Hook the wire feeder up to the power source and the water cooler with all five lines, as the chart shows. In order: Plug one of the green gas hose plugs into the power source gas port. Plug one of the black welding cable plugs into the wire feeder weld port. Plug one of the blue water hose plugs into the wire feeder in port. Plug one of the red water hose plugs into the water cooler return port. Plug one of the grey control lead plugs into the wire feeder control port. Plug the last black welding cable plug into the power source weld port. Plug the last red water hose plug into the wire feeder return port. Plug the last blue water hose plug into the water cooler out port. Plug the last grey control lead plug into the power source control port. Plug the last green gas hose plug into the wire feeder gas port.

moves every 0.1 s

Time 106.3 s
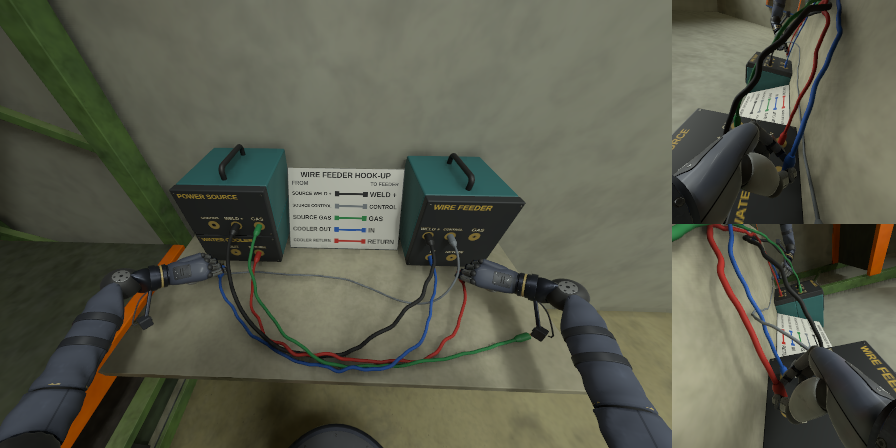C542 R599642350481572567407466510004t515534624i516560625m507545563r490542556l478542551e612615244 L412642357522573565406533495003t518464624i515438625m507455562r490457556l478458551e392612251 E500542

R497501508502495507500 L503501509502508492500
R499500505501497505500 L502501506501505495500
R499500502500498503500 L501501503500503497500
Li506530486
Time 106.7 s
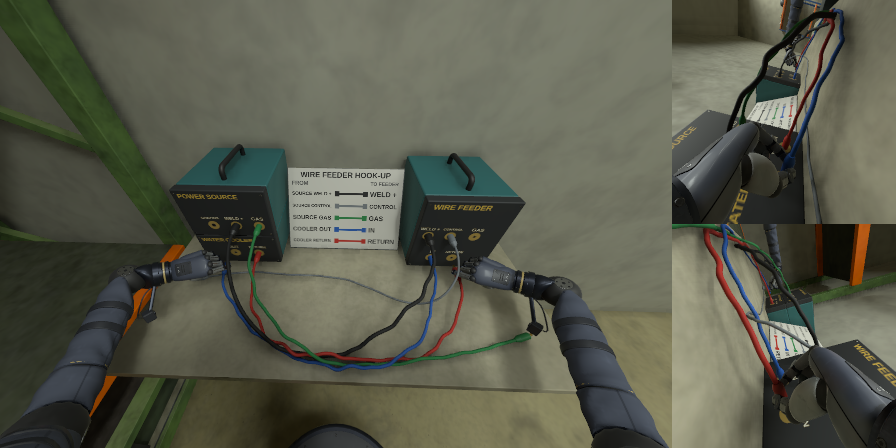C542 R598642353471569567409458504004t515534624i516560625m507545563r490542556l478542551e610615250 L414643360534569564409542504003t517464624i515438625m507455562r490457556l478458551e395612259 E500542

hold
L500500500500500500500
hold
hold
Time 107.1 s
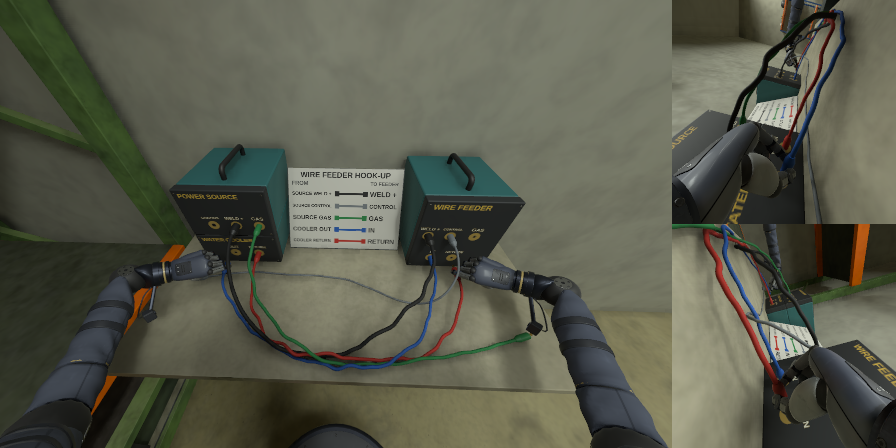C542 R598642353471569567409458504004t515534624i516560625m507545563r490542556l478542551e610615250 L414643360535569564409542504003t516464624i515438625m507455562r490457556l478458551e395612259 E500542

hold
hold
hold
hold
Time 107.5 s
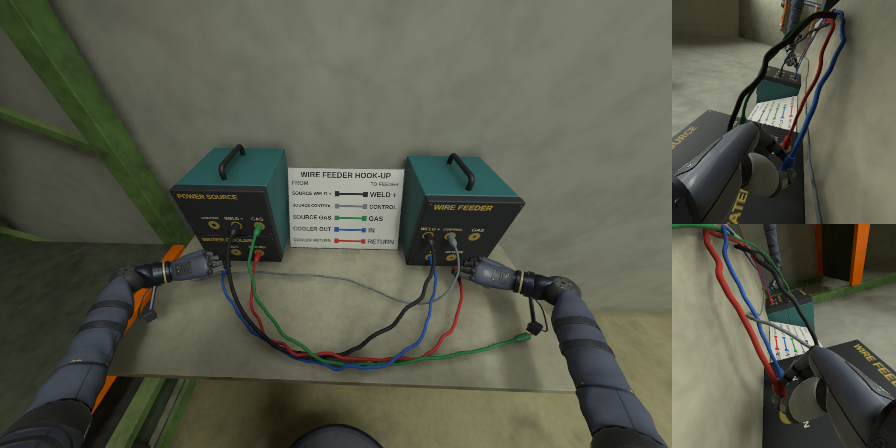C542 R598642353471569567409458504004t515534624i516560625m507545563r490542556l478542551e610615250 L414643360535569564409542504003t516464624i515438625m507455562r490457556l478458551e395612259 E500542

hold
hold
hold
hold
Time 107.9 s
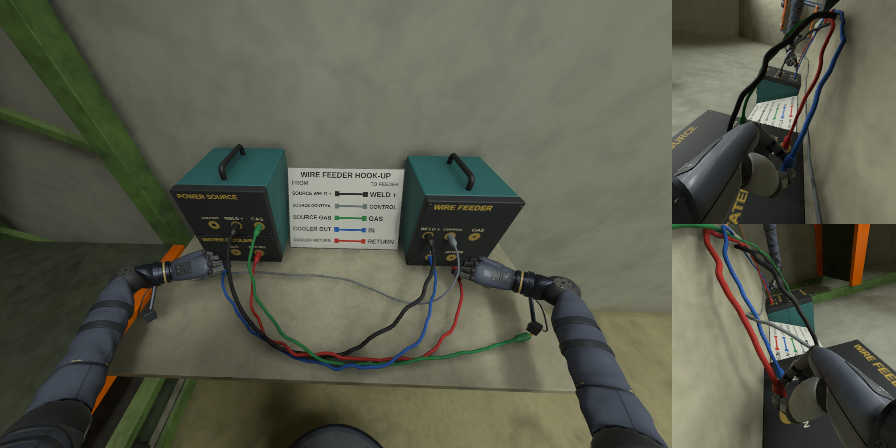C542 R598642353471569567409458504004t515534624i516560625m507545563r490542556l478542551e610615250 L414643360535569564409542504003t515464624i515438625m507455562r490457556l478458551e395612259 E500542

hold
hold
hold
hold
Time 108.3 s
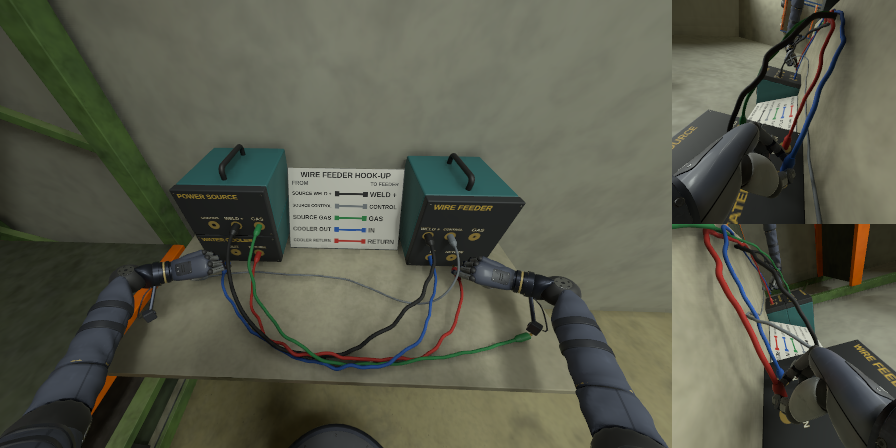C542 R598642353471569567409458504004t515534624i516560625m507545563r490542556l478542551e610615250 L414643360535569564409542504003t515464624i515438625m507455562r490457556l478458551e395612259 E500542

hold
Lt501473488
hold
hold
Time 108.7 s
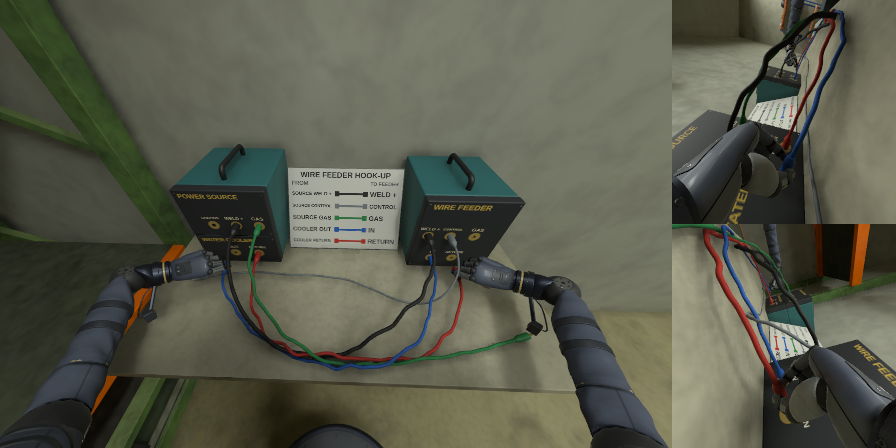C542 R598642353471569567409458504004t515534624i516560625m507545563r490542556l478542551e610615250 L414643360535569564409542504003t515464624i515438625m507455562r490457556l478458551e395612259 E500542

hold
hold
hold
hold
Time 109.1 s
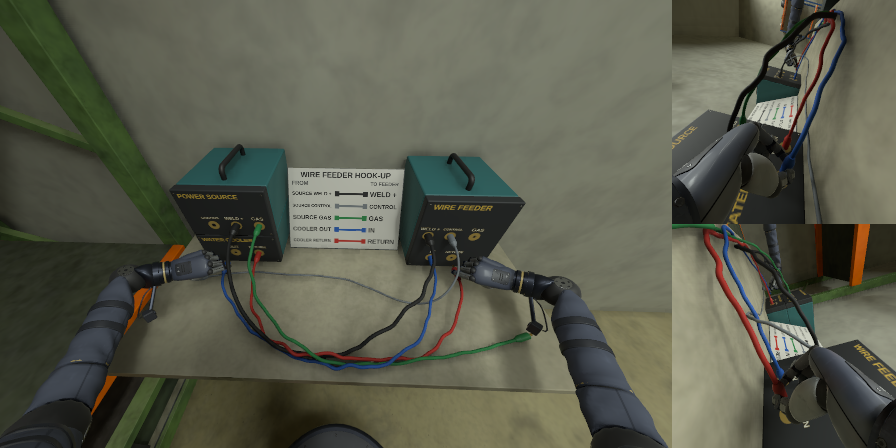C542 R598642353471569567409458504004t515534624i516560625m507545563r490542556l478542551e610615250 L414643360535569564409542504003t515464624i515438625m507455562r490457556l478458551e395612259 E500542

hold
hold
hold
hold
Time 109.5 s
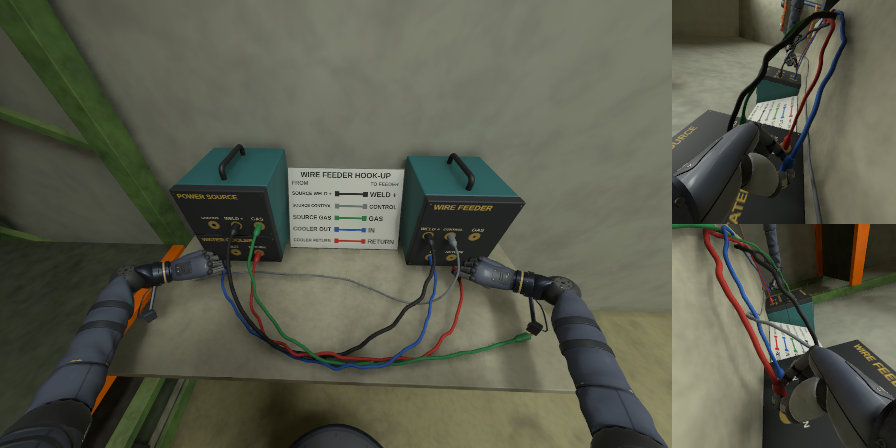C542 R598642353471569567409458504004t515534624i516560625m507545563r490542556l478542551e610615250 L414643360535569564409542504003t514464624i515438625m507455562r490457556l478458551e395612259 E500542

hold
hold
hold
hold
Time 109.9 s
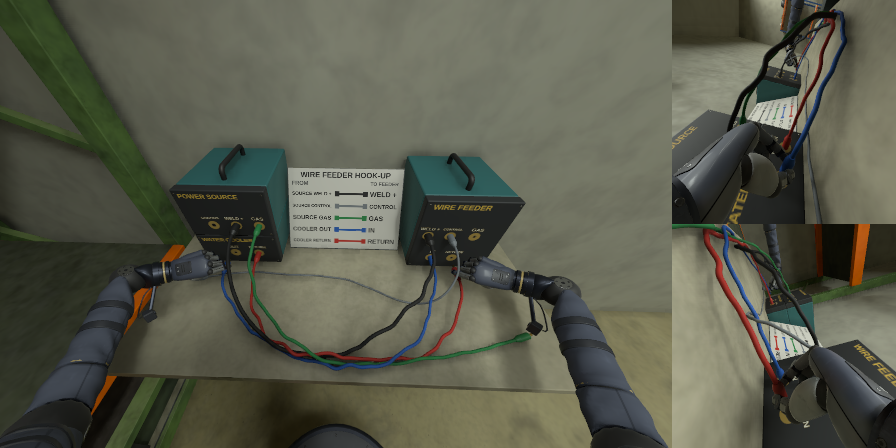C542 R598642353471569567409458504004t515534624i516560625m507545563r490542556l478542551e610615250 L414643360535569564409542504003t514464624i515438625m507455562r490457556l478458551e395612259 E500542

hold
Lt503473488
hold
hold
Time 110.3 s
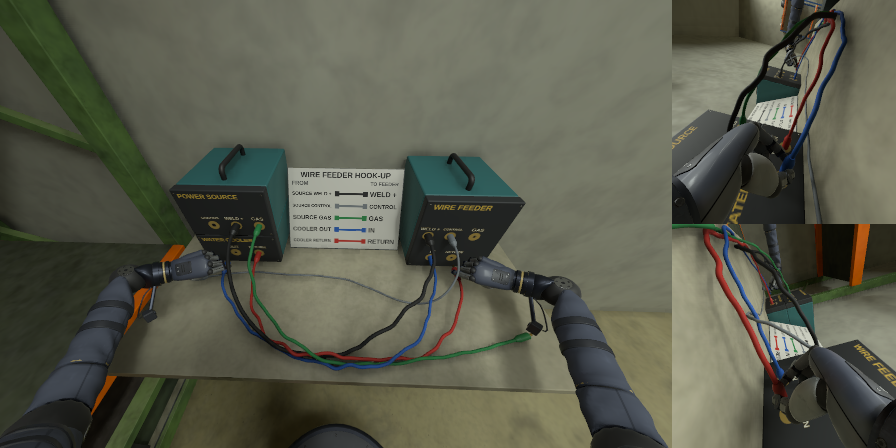C542 R598642353471569567409458504004t515534624i516560625m507545563r490542556l478542551e610615250 L414643360535569564409542504003t514464624i515438625m507455562r490457556l478458551e395612259 E500542

hold
hold
hold
hold
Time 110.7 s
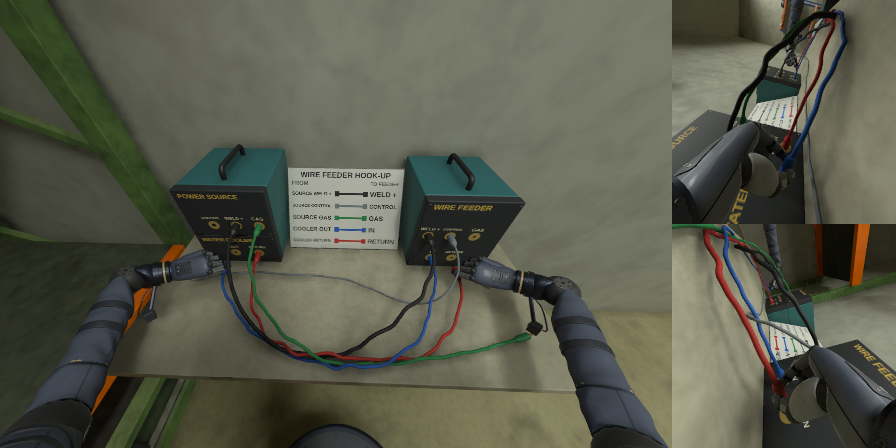C542 R598642353471569567409458504004t515534624i516560625m507545563r490542556l478542551e610615250 L414643360535569564409542504003t514464624i515438625m507455562r490457556l478458551e395612259 E500542

hold
hold
hold
hold
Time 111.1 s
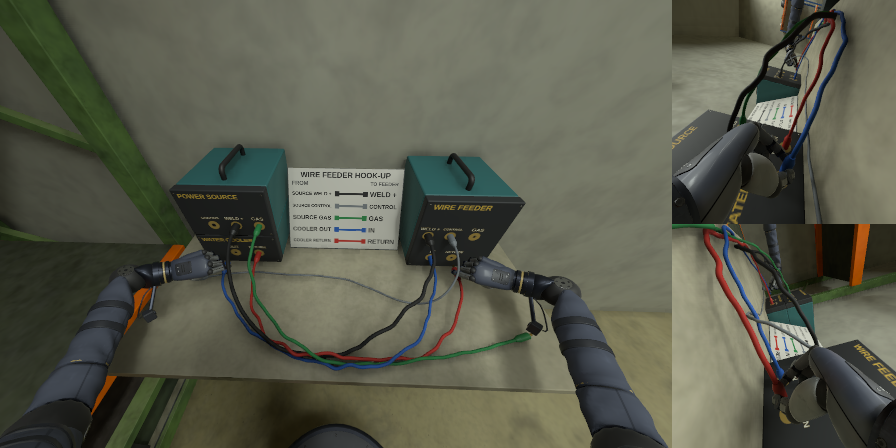C542 R598642353471569567409458504004t515534624i516560625m507545563r490542556l478542551e610615250 L414643360535569564409542504003t514464624i515438625m507455562r490457556l478458551e395612259 E500542

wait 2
Lt504473488
hold
R501500502 L500499501
R502500505500499500500 L501499504499502500500
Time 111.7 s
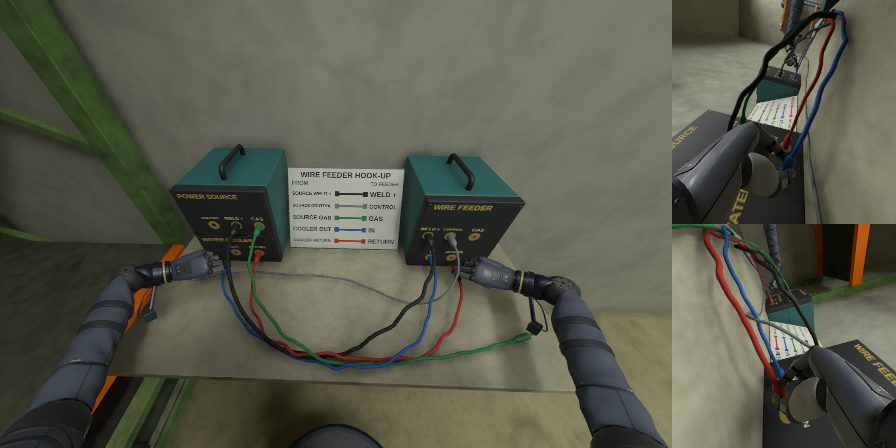C542 R598642353471569567409458504004t515534624i516560625m507545563r490542556l478542551e610615250 L414642361535569564409542504003t515464624i515438625m507455562r490457556l478458551e395612259 E500542

R503500509 L503500509498504500500
R505501513498498500500 L504501515497505500500
R505501514 L504501515497505500500
R504500511499499500500 L503500511498504500500
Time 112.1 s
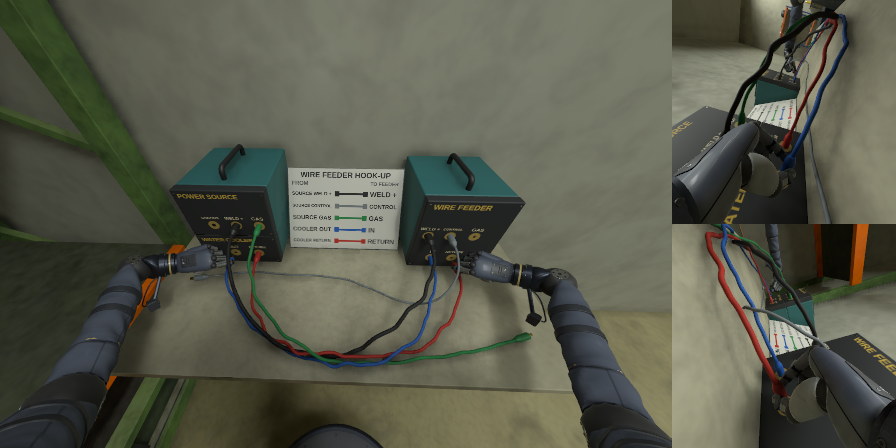C542 R600643358469570565409458502004t515534624i516560625m507545563r490542556l478542551e610612257 L416643366539571559410542509003t516464624i515438625m507455562r490457556l478458551e397609269 E500542

R502500506 L501499506498502500500
hold
L500499500
hold
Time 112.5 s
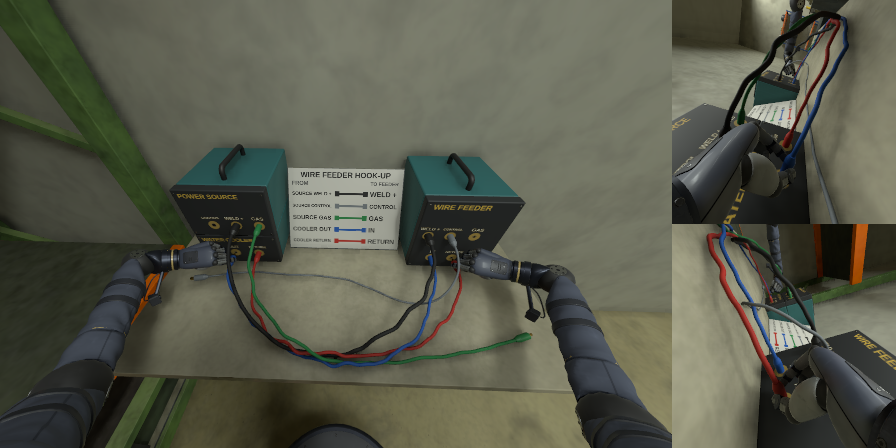C542 R601643360469570565409458502004t516534624i516560625m507545563r490542556l478542551e610612260 L416643367540572557410543510003t516464624i515438625m507455562r490457556l478458551e398608272 E500542

hold
hold
hold
hold
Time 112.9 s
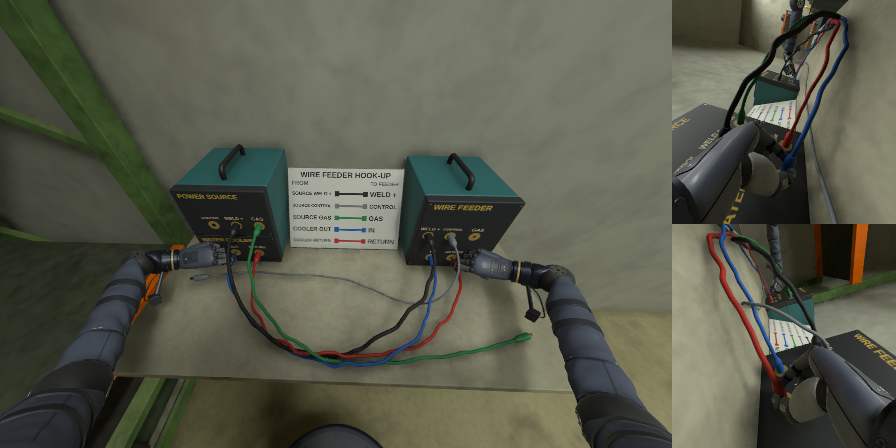C542 R601643360469570565409458502004t516534624i516560625m507545563r490542556l478542551e610612260 L416643367540572557410543509003t516464624i515438625m507455562r490457556l478458551e398608272 E500542

hold
hold
hold
hold
Lt501473488i506530485
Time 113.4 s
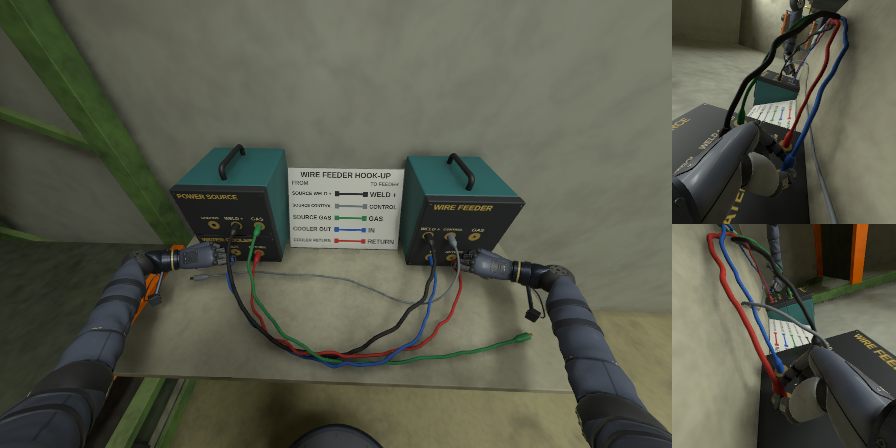C542 R601643360469570565409458502004t516534624i516560625m507545563r490542556l478542551e610612260 L416643367540572557410542509003t516464624i515438625m507455562r490457556l478458551e398608272 E500542

hold
hold
hold
hold
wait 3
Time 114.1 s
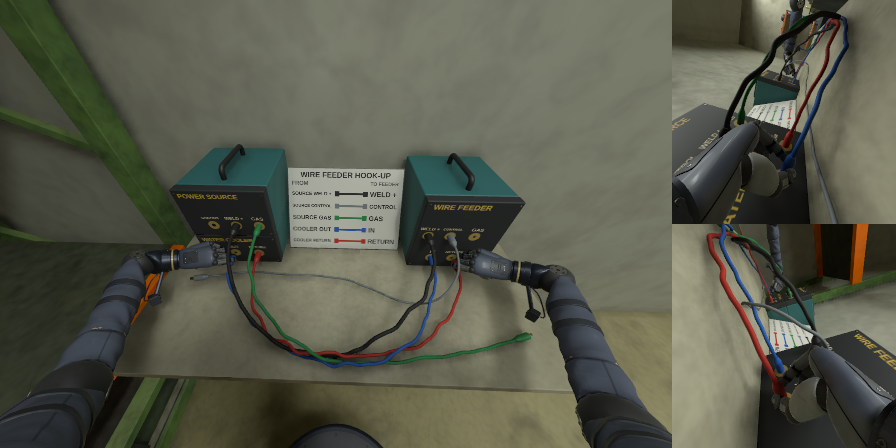C542 R601643360469570565409458502004t516534624i516560625m507545563r490542556l478542551e610612260 L416643367540572557410543509003t516464624i515438625m507455562r490457556l478458551e398608272 E500542

hold
hold
hold
hold
Rt503528488r500501499
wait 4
Lt500473488
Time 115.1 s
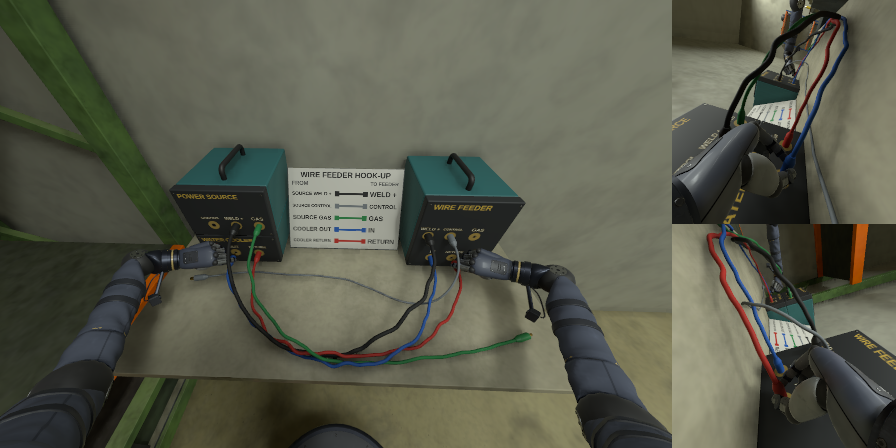C542 R601643360469570565409458502004t516534624i516560625m507545563r490543556l478542551e610612260 L416643367540572557410543509003t516465624i515438625m507455562r490457556l478458551e398608272 E500542

hold
hold
hold
hold
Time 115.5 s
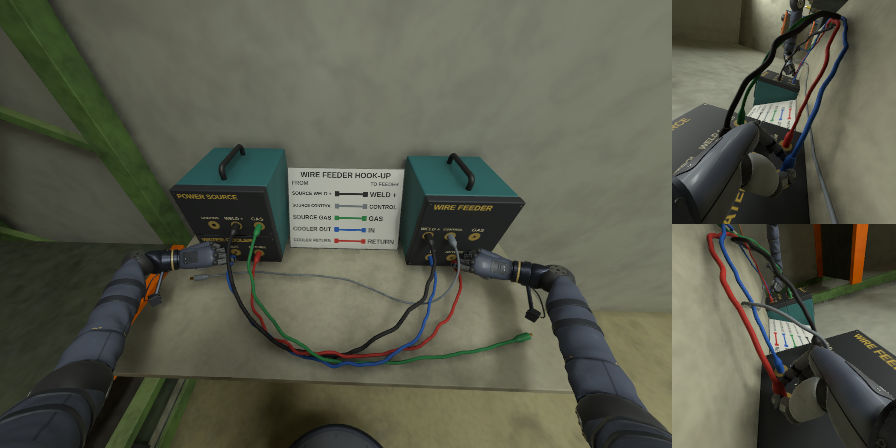C542 R601643360469570565409458502004t516534624i516560625m507545563r490543556l478542551e610612260 L416643367540572557410543509003t516465624i515438625m507455562r490457556l478458551e398608272 E500542

hold
hold
hold
hold
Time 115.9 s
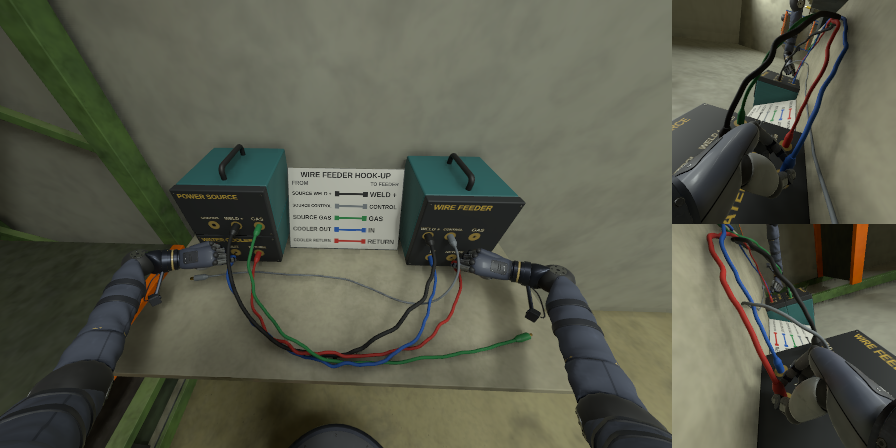C542 R601643360469570565409458502004t516534624i516560625m507545563r490543556l478542551e610612260 L416643367540572557410543509003t515465624i515438625m507455562r490457556l478458551e398608272 E500542

hold
hold
hold
hold
